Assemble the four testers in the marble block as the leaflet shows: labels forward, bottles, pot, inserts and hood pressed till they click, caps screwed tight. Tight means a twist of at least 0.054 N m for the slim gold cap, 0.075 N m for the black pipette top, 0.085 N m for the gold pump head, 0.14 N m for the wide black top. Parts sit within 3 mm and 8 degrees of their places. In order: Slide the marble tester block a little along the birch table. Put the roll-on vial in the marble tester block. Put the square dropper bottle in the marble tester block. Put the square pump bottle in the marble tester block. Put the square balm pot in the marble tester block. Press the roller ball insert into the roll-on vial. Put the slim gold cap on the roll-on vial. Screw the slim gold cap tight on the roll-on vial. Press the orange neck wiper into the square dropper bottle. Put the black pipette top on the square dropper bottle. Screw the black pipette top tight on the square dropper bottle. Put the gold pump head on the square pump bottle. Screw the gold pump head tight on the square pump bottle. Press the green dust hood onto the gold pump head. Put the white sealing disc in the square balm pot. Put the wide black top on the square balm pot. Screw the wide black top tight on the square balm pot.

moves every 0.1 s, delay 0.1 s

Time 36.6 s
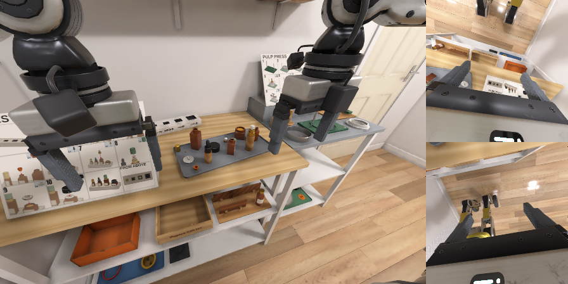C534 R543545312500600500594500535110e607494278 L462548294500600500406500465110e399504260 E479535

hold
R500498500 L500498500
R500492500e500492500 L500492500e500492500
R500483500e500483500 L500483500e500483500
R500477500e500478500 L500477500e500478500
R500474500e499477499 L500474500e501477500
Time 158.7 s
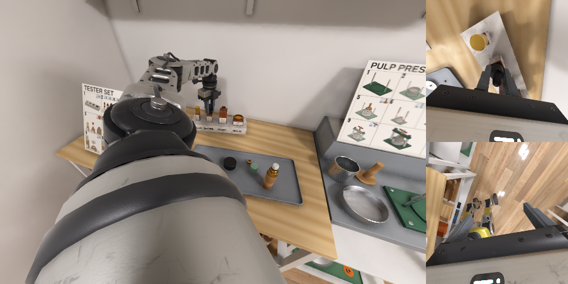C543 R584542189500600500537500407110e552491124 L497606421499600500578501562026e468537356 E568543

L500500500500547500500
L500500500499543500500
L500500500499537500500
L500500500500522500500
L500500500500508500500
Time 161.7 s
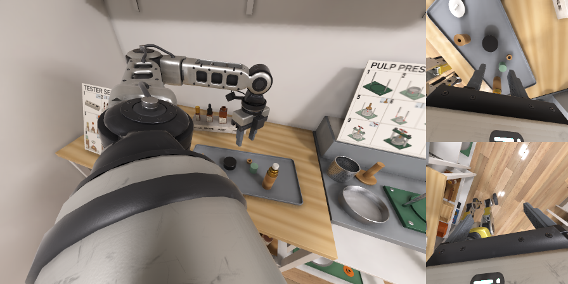C543 R584542189500600500537500407110e552491124 L531592345499600500583501555049e458532353 E568543

L538500462500486500500e549506509
L537501463500487499500e548506505
L530504470500489499500e541507501
L521506479499493500500e530505499
L511505490499497500500
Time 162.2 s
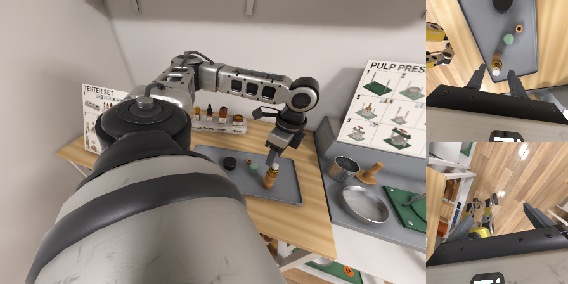C543 R584542189500600500537500407110e552492124 L550593326499600500568500573049e484537357 E568543

L504503497
hold
hold
hold
L500508500
L500516500
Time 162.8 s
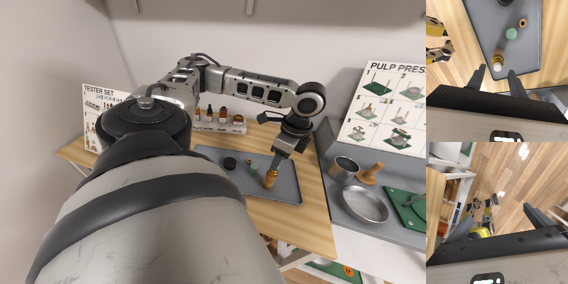C543 R584542189500600500537500407110e552492124 L552594324499600500567501574049e488537357 E568543

L500520500
L500520500
L500518500
L500515501
L500511500
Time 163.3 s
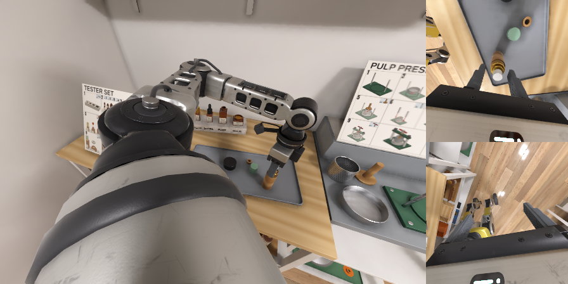C543 R584542189500600500537500407110e552492124 L552604324499600500567501574049e488541357 E568543

L500507500
hold
hold
hold
L500500500500499500460
L500500500500499500460
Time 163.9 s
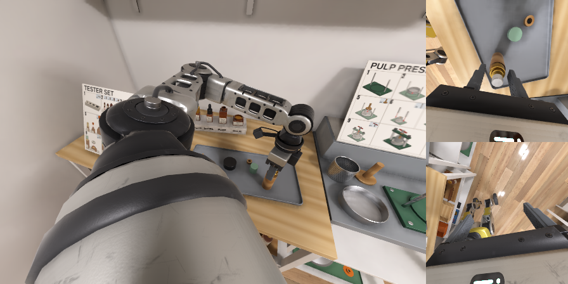C543 R584542189500600500537500407110e552492124 L552607325499600500567501574049e488542356 E568543

L500500500500500500460
L500500500500500500490
L500492500500500500490
L500479500500500500490
L500464500
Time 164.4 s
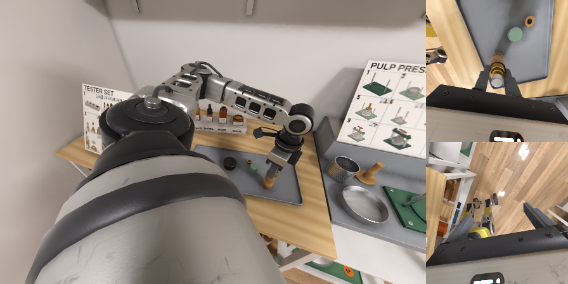C543 R584542189500600500537500407110e552492124 L552606325499600500567501574031e488541356 E568543

L500452500
L498453505500493500500
L494465515500479500500
L490479524500466500500
L487490531500457500500e477492501
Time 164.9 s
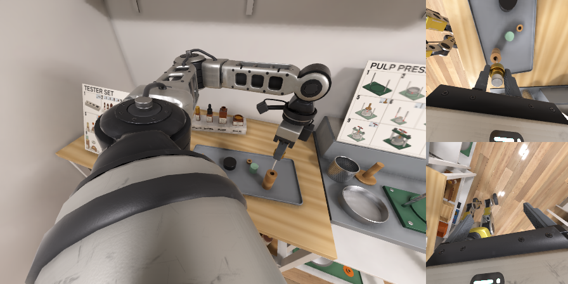C543 R584542189500600500537500407110e552492124 L551584328500600500555500583030e485535357 E568543

L487494534500452500500
L487495534500451500500
L486496534500451501500
L486496535500451501500
L486496535501451500500
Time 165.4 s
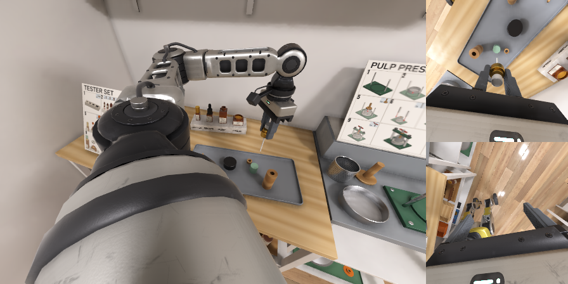C543 R584542189500600500537500407110e552491124 L544580346500600499470501595030e473533357 E568543

L486496534501450500500
L486495534500450500500
L486495535500451500500
L486496535501451500500
L486496534501451500500
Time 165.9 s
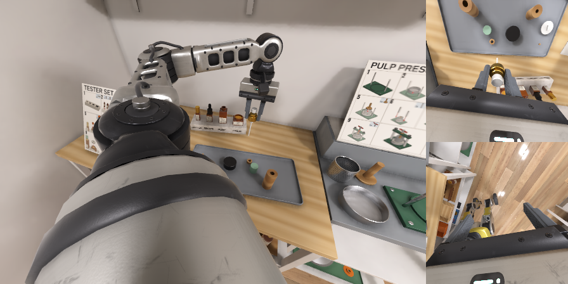C543 R584542189500600500537500407110e552491124 L536577365500600499405501530030e465532355 E568543

L486495534500451500500
L486495534500451500500
L486496534501451500500
L486496535501451501500
L487495535500451500500
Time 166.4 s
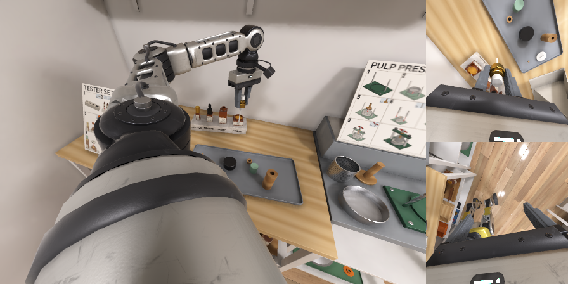C543 R584542189500600500537500407110e552491124 L528575384501600500420501440030e463532355 E568543

L487495534500451500500
L486495534501451501500e509497502
Re501498500 L486495534501451501500e511495502
L486496535501451500500
L487497535501451500500
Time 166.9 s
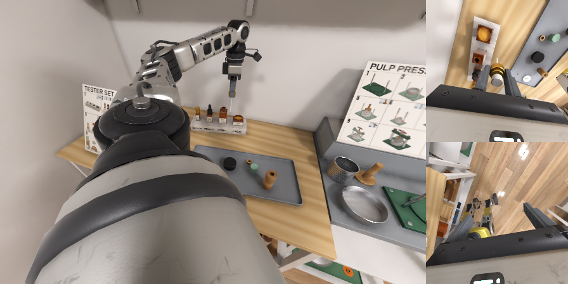C543 R584542189500600500537500407110e552492124 L520573403500600500502500400030e468532356 E568543

L488500531501458500500
L491503523501470501500
L494504515501483501500
L498503507501494500500
L500502501
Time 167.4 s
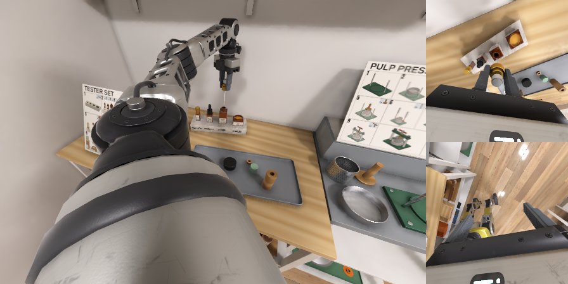C543 R584542189500600500537500407110e552492124 L515573418500600500564500423030e478531357 E568543

hold
L500500500500500500500
hold
hold
hold
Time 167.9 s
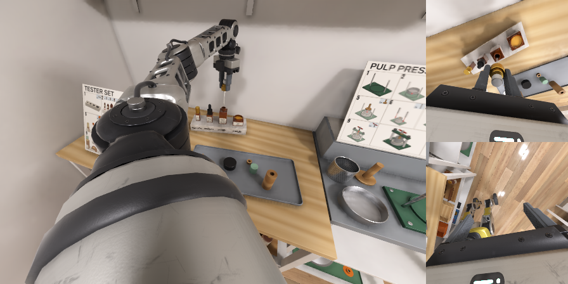C543 R584542189500600500537500407110e552492124 L515574418500600501564501423030e478531357 E568543

L501505500
L501511500
L500514500
L500515500
L500521500
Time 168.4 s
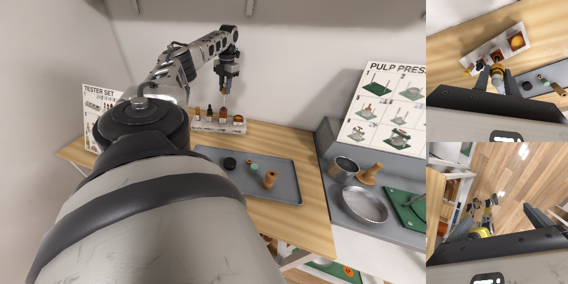C543 R584542189500600500537500407110e552492124 L515579418500600501564501423030e477532357 E568543

L500528500
L500531500
L500529500
L500523500
L500516500
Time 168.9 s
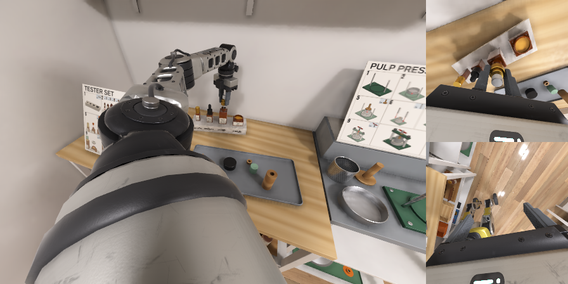C543 R584542189500600500537500407110e552492124 L515594418500600500564501423030e476536357 E568543

L500511500
L501508500
L501506500
L501506501
L500503501
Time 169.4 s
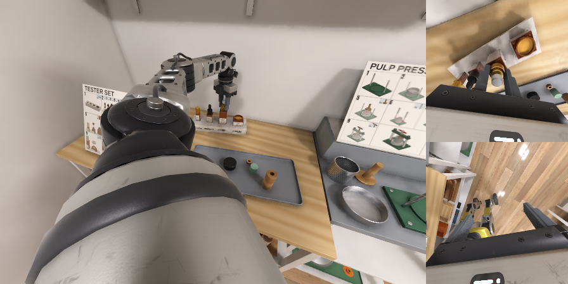C543 R584542189500600500537500407110e552492124 L515599418500600500564501423030e477538357 E568543

hold
hold
hold
L501501500500518500500
L501501500500537500500
L501501500500547500500
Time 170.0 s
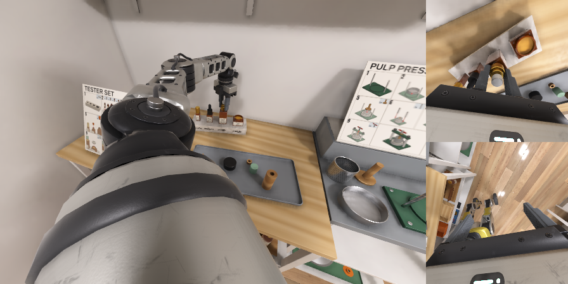C543 R584542189500600500537500407110e552492124 L515599418500600501555501417030e477539357 E568543

L500501500500553499500
L500501500500556499500
L501501500500556500500
L501501500500556500500
L501501499499557500500
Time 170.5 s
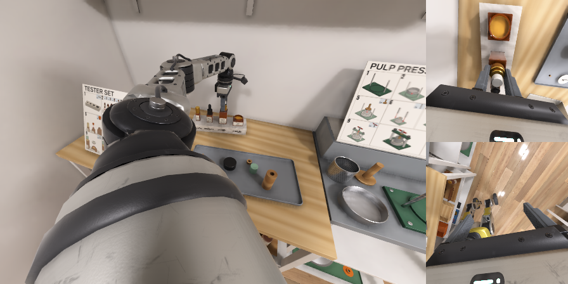C543 R584542189500600500537500407110e552492124 L515599418500600501461501408030e477539357 E568543

L500501499500557500500
L500501499500556500500e499497501
L500501500499556500500
L500501500499556500500
L500501499499557500500
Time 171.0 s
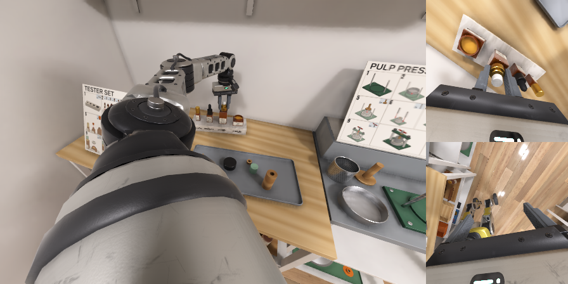C543 R584542189500600500537500407110e552492124 L515599418500600500400500491030e477539357 E568543

L500501499499557500500
L500501500499556500500
L500501500499556500500
L499501500500556499500
L499501500500557499500
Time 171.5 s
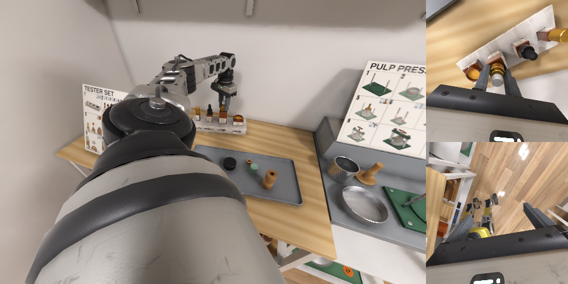C543 R584542189500600500537500407110e552492124 L515600418500600500445500583030e478539357 E568543

L500501500500557500500e501497501
L500501500500556500500
L500501500500556500500
L500501500500556500500
L500501501500556500500
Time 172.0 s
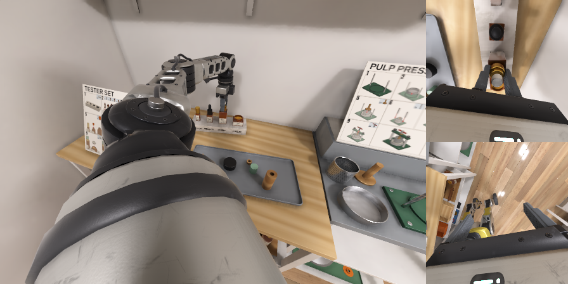C543 R584543189500600500537500407110e552492124 L515600418500600500547500588030e477539357 E568543

L500501501499556500500
L500501501500557500500
L500501500500556500500
L500501500500550500500
L501501500500542500500
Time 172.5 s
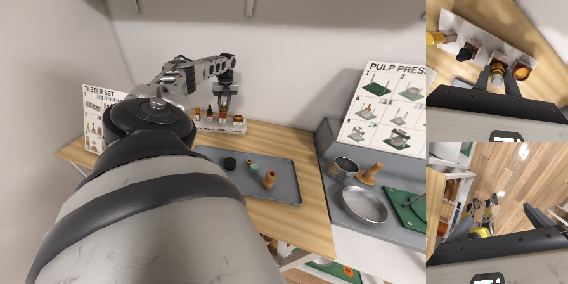C543 R584543189500600500537500407110e552492124 L515600418499600500600501501030e477540357 E568543

L501500500500525500500
hold
L500500501500501500500
hold
hold
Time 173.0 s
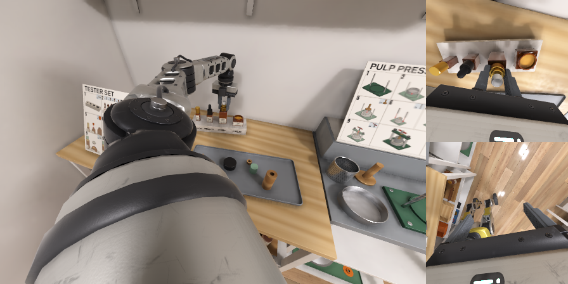C543 R584543189500600500537500407110e552492124 L515600418499600500592501462030e477540357 E568543

L500501500500500500511
hold
L500500500
hold
L500500500500497500500
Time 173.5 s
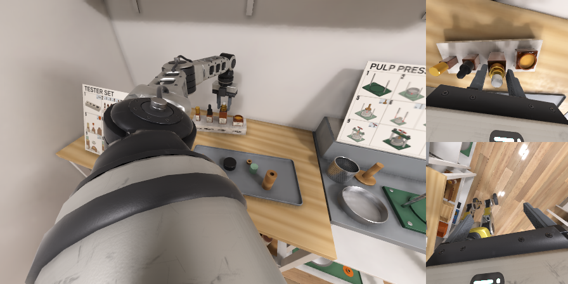C543 R584543189500600500537500407110e552492124 L515600418499600500592501461041e477540357 E568543

L500500500500482500500e500497500
L500500500500465500500
L500499500500453500500
L500500499500447500500
L500500499500444500500
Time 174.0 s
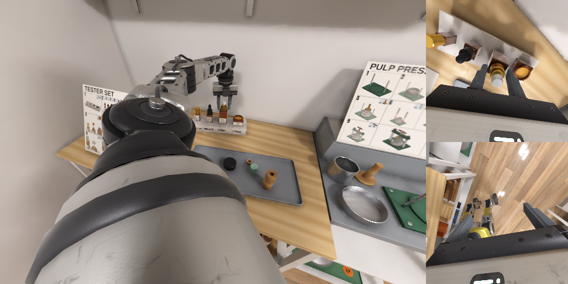C543 R584543189500600500537500407110e552492124 L515600418500600500598500518041e478539357 E568543

L500500500500443500500
L500500500500443500500
L500500500500444501500e501497500
L500500500500444501500
L500499500500443500500
